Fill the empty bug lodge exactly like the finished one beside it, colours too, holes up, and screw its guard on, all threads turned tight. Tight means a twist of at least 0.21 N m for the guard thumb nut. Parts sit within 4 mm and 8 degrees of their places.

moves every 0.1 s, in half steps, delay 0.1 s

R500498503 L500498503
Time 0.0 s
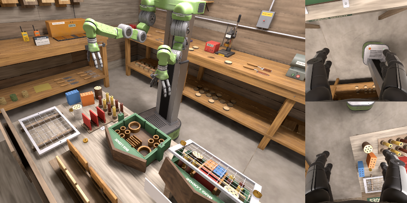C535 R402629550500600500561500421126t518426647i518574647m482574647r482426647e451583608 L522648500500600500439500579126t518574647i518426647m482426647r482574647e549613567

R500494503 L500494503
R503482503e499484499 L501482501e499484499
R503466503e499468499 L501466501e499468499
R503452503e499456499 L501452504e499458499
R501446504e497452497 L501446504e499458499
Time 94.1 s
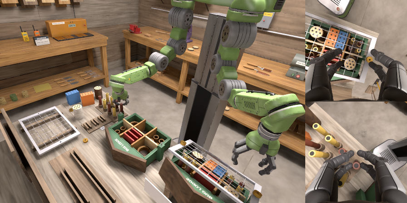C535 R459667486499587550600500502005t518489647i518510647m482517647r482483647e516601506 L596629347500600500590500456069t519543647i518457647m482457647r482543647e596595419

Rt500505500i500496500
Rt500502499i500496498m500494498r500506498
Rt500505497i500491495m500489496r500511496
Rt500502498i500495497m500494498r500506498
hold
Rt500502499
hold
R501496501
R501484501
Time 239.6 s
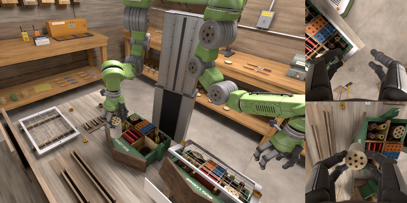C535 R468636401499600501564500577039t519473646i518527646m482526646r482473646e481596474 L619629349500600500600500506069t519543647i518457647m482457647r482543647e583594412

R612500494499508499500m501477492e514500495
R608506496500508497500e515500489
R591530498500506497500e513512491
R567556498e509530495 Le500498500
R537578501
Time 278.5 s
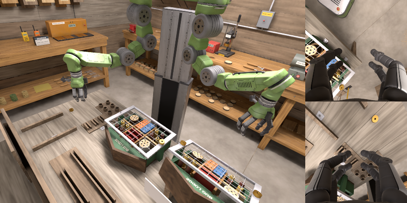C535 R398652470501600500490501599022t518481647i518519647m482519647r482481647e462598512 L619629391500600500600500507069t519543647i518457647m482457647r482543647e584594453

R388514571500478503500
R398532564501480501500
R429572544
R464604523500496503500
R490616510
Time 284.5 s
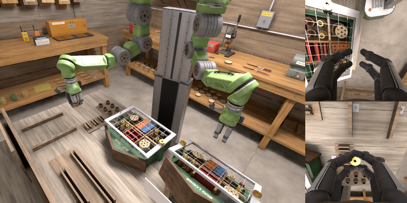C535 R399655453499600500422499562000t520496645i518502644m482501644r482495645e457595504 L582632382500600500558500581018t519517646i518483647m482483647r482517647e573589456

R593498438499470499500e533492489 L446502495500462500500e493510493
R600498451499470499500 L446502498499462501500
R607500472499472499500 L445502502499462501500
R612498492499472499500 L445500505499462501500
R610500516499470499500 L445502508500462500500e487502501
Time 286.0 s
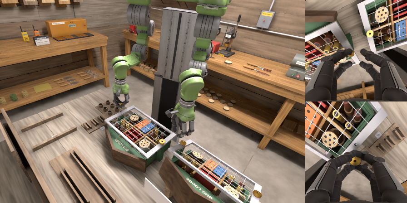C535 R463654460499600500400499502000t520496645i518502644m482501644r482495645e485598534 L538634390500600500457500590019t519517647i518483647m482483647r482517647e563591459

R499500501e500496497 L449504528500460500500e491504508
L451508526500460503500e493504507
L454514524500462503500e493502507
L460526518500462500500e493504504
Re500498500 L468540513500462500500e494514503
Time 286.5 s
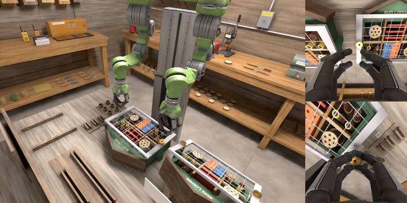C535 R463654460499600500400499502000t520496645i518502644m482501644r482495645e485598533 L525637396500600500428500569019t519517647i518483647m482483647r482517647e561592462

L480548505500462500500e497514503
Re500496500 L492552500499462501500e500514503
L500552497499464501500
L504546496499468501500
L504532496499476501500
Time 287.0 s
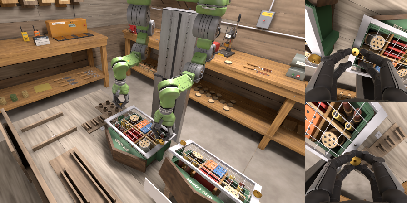C535 R463655460500600500400500502000t520496645i518502644m482501644r482495645e485597533 L521651396500600500409500540019t519517647i518483647m482483647r482517647e560595462

L503520497500486500500
L503510500500494500500
hold
hold
hold
hold
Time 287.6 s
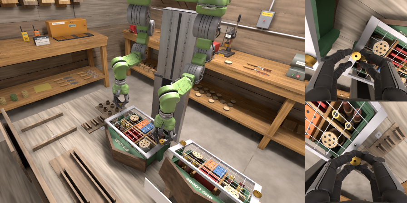C535 R463655460500600500400500502000t520496645i518502644m482501644r482495645e485597533 L522655395500600500405500531019t519517647i518483647m482483647r482517647e560597462

hold
hold
L501498499
hold
hold
hold
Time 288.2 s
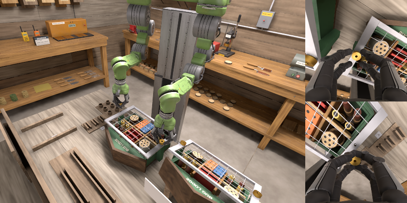C535 R463655460500600500400500502000t520496645i518502644m482501644r482495645e485597533 L522655395500600500405500532019t519517647i518483647m482483647r482517647e560597461

R502502490 L503506506
R501506477 L502512509
R500510465 L501518507
R499514463499498499500 L500518503t500497500i500503500m500503500r500497500
R500516476 L500518500t500495500i500505500m500505500r500495500
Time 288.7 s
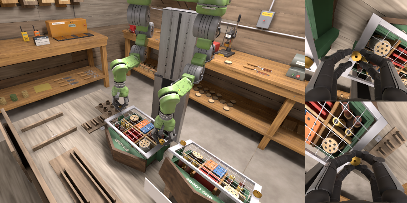C535 R463656454500600500400500502000t520496645i518502644m482501644r482495645e484598529 L522657396500600500405500532018t519517647i518483647m482483647r482517647e560598462

R500514492 L501514501t500495500i500505500m500505500r500495500
R501512501 Lt500495500i500505500m500505500r500495500
R501508504 L501500504t500495500i500505500m500505500r500495500
Lt499500500i500505500m500505500r500495500
Lt500501500i500505500m500505500r500494500
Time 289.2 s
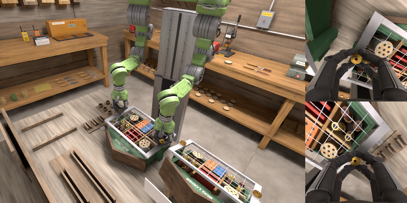C535 R462660452500600500400500501000t520496645i518502644m482501644r482495645e483600526 L522660396500600500405500532005t519511647i518489647m482490647r482510647e560599462

Li500500499m500505500r500495500
Lt500489496i500513494m500512494r500488494
Lt500482491i500523487m500521487r500478486
Lt500480490i500527484m500524484r500474483
Lt500483490i500527483m500526483r500472482
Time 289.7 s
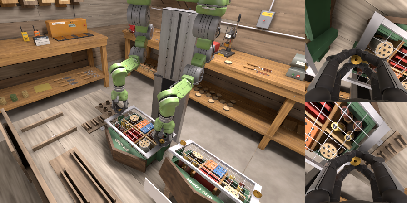C535 R462660452500600500400500501000t520496645i518502644m482501644r482495645e483600526 L522660396500600500405500532000t519505644i518494645m482495645r482506646e560599462

Lt499486493i500524486m500525485r500474484
R501498501500508500500t498522487i500471481m500472481r500531479 L500496503499508501500r500473484
R501500501500548500500t498518490i500477486m500477486r500526484 L500496503499546501500t499488494i500522487m500523486r500475485
R501500501500590500500t498515492i500480489m500481489r500522488 L500496503500586500500t499490495i500521488m500521488r500477487
R501498501500610500500t499513493i500483491m500483491r500519490 L501498501500608500500t499492496i500518490m500518490r500480489
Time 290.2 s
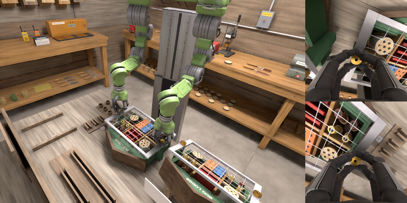C535 R462660452500600500403500524000t520495646i518502644m482501644r482495645e483601526 L522660396500600500414500552000t519502643i518495645m482495645r482506646e561599463

R501500501500614500500t499512493i500486492m500485492r500517491 L501498501500612500500t499493497i500516492m500516492r500482491
R501500501500614500500t499511494i500487493m500487493r500515492 L501496504500612500500t499494497i500515493m500515493r500483492
R500500500500614500500t499510495i500488494m500488494r500514493 L501498504500612500500t499495497i500514493m500514493r500484492
R500500500500614500500i500489495r500513494 L503498503500612500500t499495498m500514494r500485493
R499498499500616503500t499509496i500490495m500489495r500512494 L503498503500614500500t499496498i500513494m500513494
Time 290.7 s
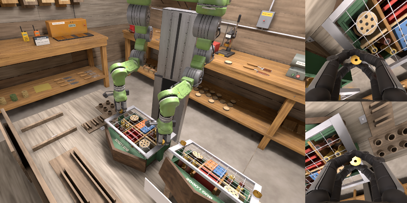C535 R463660452501600500471500596000t520496646i518502644m482502645r482496645e483605526 L522660396499600500500500600000t519502644i518495646m482495645r482506646e560602462

R499500499501616501500 L503498503500612500500r500486493
R497500500500614500500t499508496i500490495r500511494 L503498503500612500500
R497500500500614500500m500489495r500511495 L501498501499612499500
R496500501501616501500 L503498503499612499500
R496500501501616501500r500510495 L503498503500612497500i500512494
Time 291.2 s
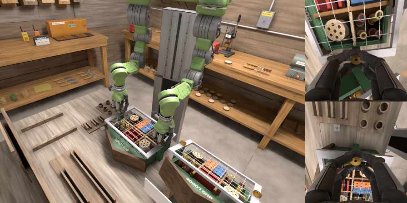C535 R463660452500600500568500573000t520497645i518503645m482502645r482497645e483610525 L522660396499600500586501552000t519502644i518495646m482495646r482506646e560606462

R497500503500614503500 L501498501501612499500m500513494
R497500503499616501500t499507497 L501498501500614500500r500488494
R497500503500616500500i500490495 L503498503500612500500m500510495
R497500503500614500500 L503498503499612499500
R497500503500616500500 L503498503499612499500
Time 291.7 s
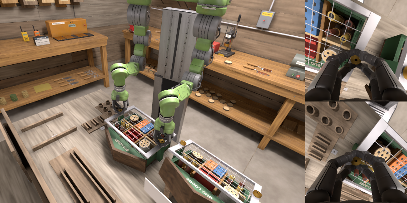C535 R463660452500600500598500478000t520497646i518503645m482503646r482497645e482614525 L522660396500600500588501453000t519502644i518495646m482497645r482504646e560609462

R497500503500616500500 L503496503500612500500
R497500503500616500500 L503498503500612500500
R498500504500616500500 L503498503499612499500
R498500504500616500500 L503496503499612499500
R498500504501616499500 L503496503500612500500
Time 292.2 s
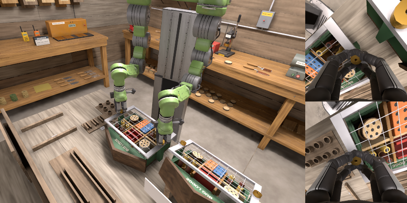C535 R463660452500600500530500405000t520497646i518503645m482503646r482497645e482618524 L522660396500600500505500400000t519502644i518496645m482497645r482504646e560612461

R498500504501614499500 L501496501500612500500t499496499i500511495r500489495
R498500504500614500500t499502498i500495498m500494497r500505497 L501496501500614500500t499500500i500505497m500504498r500494497
R498498504501608501500t499493500i500505501m500505500r500495500 L501496501500606500500t499508502i500495500m500494501r500504500
R500498503500570500500t499487501i500512502m500513501r500488502 L501498501500566500500t499513502i500488501m500487502r500511501
R500500503500528500500t499487501i500514502m500514501r500486502 L501498501499524499500t500514502i500487501m500486501r500512500
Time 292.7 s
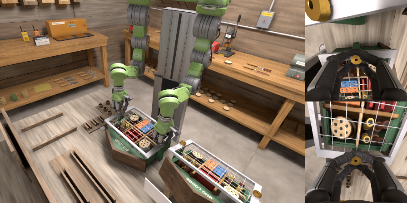C535 R463660452500600500437501422000t520493645i518505645m482504645r482495645e482621522 L522660396500600501420500440000t519506645i518494645m482495645r482507646e559614461

Rt499491501i500513502m500513502r500488502 L501498501499504501500t500510501i500489501m500487501r500511500
Rt499497500i500507500m500505500r500495500 Lt500504500i500496500m500493500r500505500
R501498501t499500500i500501500m500501500r500499500 L501500501500500500500t500499500m500499500r500501500
Rt500501500r500501500 Lt500498500i500501500r500499500
R500498503500492500500i500498500 L500498503500492500500
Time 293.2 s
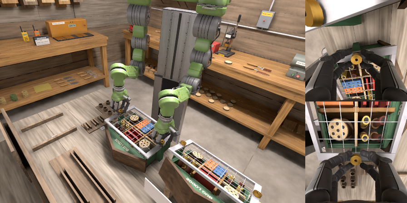C535 R462660452500600500433500426020t518483646i518518647m482517646r482482647e482621522 L522660396500600500418500443019t518517647i518483646m482482646r482518646e560615461

R500500503500454500500 L500498503500452500500
R501500501500414500500 L500498503500410500500
R501500501500392500500 L500498503500390500500
R501498501500388500500 L500500503500386500500
R501498501500388500500 L501500501500386500500
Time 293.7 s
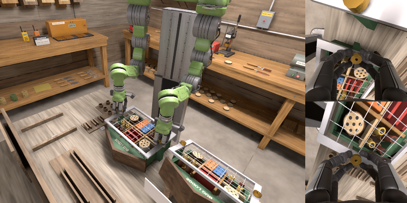C535 R462660452500600501490501401017t518483647i518517647m482517646r482483647e482620523 L522660396500600500469500405017t518516647i518483646m482483646r482517646e560613461

R501500501500390500500 L501498501500386500500
R501500501500388500500 L501498501500384500500
R501498501499388499500 L500498503500386500500
R501500501499390499500 L500498503500386500500
R500500503500390500500 L500498503500386500500e501494501
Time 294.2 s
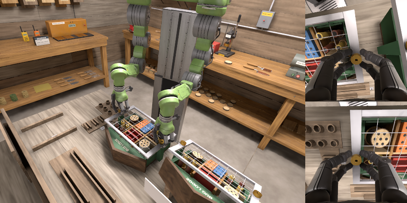C535 R463660452500600500580500440017t518483647i518517647m482517646r482483647e482617523 L522660396500600501567500426017t518516647i518483646m482483646r482517646e560609462

R501498501499388501500 L500500503500386500500
R501498501499388501500 L500498500500386500500
R501500501500390500500 L501500501500386500500
R501500501500390500500 L501498501499384499500
R501498501500390500500 L500500503500386500500
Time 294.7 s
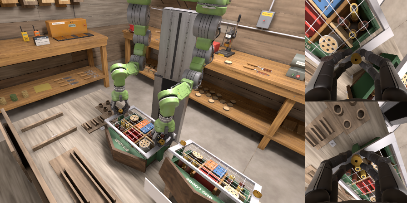C535 R463660452500600500593500537017t518483647i518517647m482517646r482483647e482613524 L522660396500600501598500522017t518516647i518483646m482483646r482517646e560605462

R499498501500388500500 L500498503499386501500
R500500503500388500500 L501498501499386501500
R501498501499390501500 L501498501500386500500
R501498501499390501500 L503500503500386500500
R501498501500388500500 L500498503500384500500
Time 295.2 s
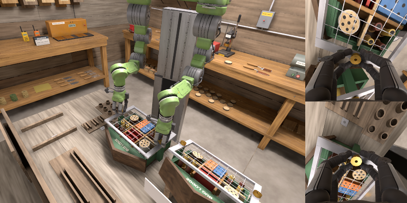C535 R463660452499600500517500598017t518483647i518517647m482517646r482483647e483609525 L522660396500600500529500596017t518516647i518483646m482483646r482517646e560601463

R500500503500388500500e500494500 L500498503500384500500e500492500
R501500501499390499500 L501498501500386500500
R501500501500390500500 L501500501500386500500
R500498503500390500500t500503500i500497500m500498500r500503500 L500498500500386500500t500497500i500502500m500502500r500498500
R500498503500388500500t500505500i500495500m500495500r500506500 L500498503499386499500t500495500i500504500m500504500r500496500
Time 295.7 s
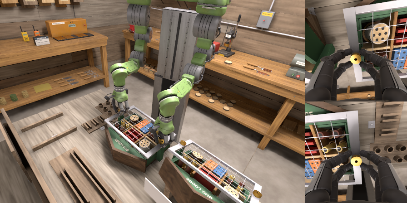C535 R463660452500600500425500566017t518483647i518516647m482517646r482483647e483607526 L522660396500600501431500572017t518516647i518483646m482483646r482517646e560597463

R501498501500396500500t500505500i500495500 L500498503497394500500t500495500i500504500
R501500501500434500500t500505500i500495500m500495500r500506500 L501498501499432501500t500495500i500504500m500504500r500496500
Rt500505500i500495500m500495500r500506500 L501500501t500495500i500504500m500504500r500496500
Rt500505500i500495500m500495500r500503500 L501500501t500500499i500504500m500504500r500496500
Rt500505500i500494500m500495500r500500499 Lt500501499i500504500m500504500r500496500
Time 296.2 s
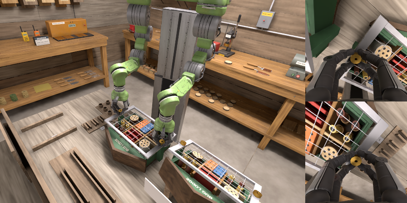C535 R463660452500600500401500512003t518491647i518510647m482510647r482490648e483604526 L522660396500600500402500519005t519510647i518489646m482489646r482511646e561594463

R500498503500508500500t500501500i500497500m500499500r500503499 L503500503500508500500i500499500m500504500r500496500
R500498503500546500500t500503498i500495497m500494497r500509496e501494501 L500498503500546500500m500504500r500496500
R500500503500586500500t500507496i500491495m500490495r500515494e500492500 L500498503500588500500m500504500r500496500e499516499
R501500501499608501500i500493495r500512495 L500498503500610500500t500498499i500505498m500502499r500498499
R500498500499612501500i500491496m500490496 L501498501500614500500t500495498i500511496m500507496r500493496
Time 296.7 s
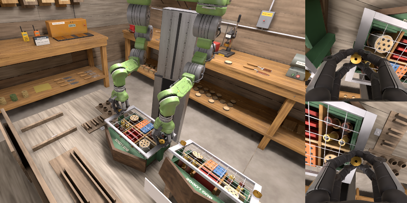C535 R463660452500600500414500551000t519493646i518506646m482507646r482495646e483603526 L522660396500600500419500558008t519511646i518487647m482493647r482507647e561596463

R500496500500614500500t500507496i500490495m500489495r500509496 L500498500500614500500t500491497i500516494m500512494r500488494
R499496501500612500500t500508496i500489494m500488494r500511495 L501500501500614500500r500488494
R499498501500612500500 L500498503500614500500
R500498500499612501500i500489495 L501498504500614500500t500495498i500511496m500511495r500488495
R499496501500614500500e500508497 L500498503500614500500i500512495e499522499
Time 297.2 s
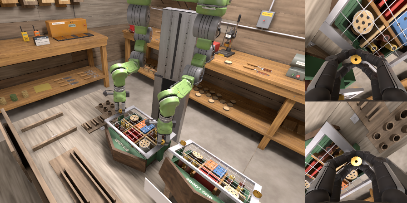C535 R463660452500600500500500600000t519494646i518506645m482507646r482495645e483607526 L522660396500600500510500600000t519506645i518493645m482494645r482506646e560599463

R499496501500612500500r500511495 L500498503500614500500m500512495
R501498501500612500500 L500498503500614500500
R501496501500612500500 L500498503500614500500
R500496503500612500500 L501500504500614500500r500487494
R500498500500614500500 L501500504500614500500
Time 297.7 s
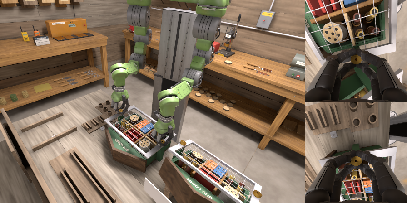C535 R463660452500600500586500551000t519494646i518506645m482507646r482495645e483611525 L522660396500600500591500541000t519506645i518494645m482495646r482506646e560604462

R500498500500614500500 L501498504500614500500
R501496501500612500500 L501498504500614500500
R501498501500612500500 L500500503500614500500t500495498
R500498500500612500500 L501500504500614500500
R500496500500612500500 L501498504500614500500
